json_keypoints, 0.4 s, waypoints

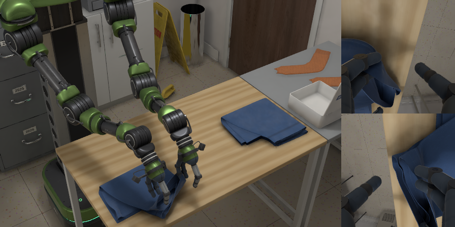R 845 -54 880, 24 5 -97, -97 -1 -24, 49, tips 0 -34 146, 12 32 147, -12 33 147. L 834 81 877, 19 -5 -98, 98 6 18, 50, tips 0 34 145, 12 -33 146, -12 -33 147. Base. Camera 1819 -650 2158, -66 43 -62, 55 83 -1
{"right": {"points": [815.7, -59.8, 995.9, 878.6, -53.7, 888.1, 811.2, -54.2, 871.1], "thumb": [0.0, -33.9, 145.7], "index": [11.5, 32.4, 146.8], "middle": [-11.5, 32.9, 146.6]}, "left": {"points": [811.6, 87.6, 994.8, 868.1, 83.3, 883.4, 799.8, 79.1, 870.7], "thumb": [0.0, 33.8, 145.2], "index": [11.5, -32.7, 146.5], "middle": [-11.5, -33.2, 147.0]}, "base": [0.0, 0.0, 0.000]}

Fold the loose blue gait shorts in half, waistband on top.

{"right": {"points": [815.3, -59.7, 997.5, 878.2, -53.6, 889.8, 810.7, -54.2, 872.8], "thumb": [0.0, -34.2, 145.7], "index": [11.5, 32.8, 146.8], "middle": [-11.5, 32.7, 146.9]}, "left": {"points": [811.5, 87.2, 997.1, 868.2, 82.8, 885.8, 799.5, 78.5, 873.0], "thumb": [0.0, 34.6, 144.6], "index": [11.5, -32.8, 146.3], "middle": [-11.5, -33.0, 146.9]}, "base": [0.0, -0.1, 0.000]}
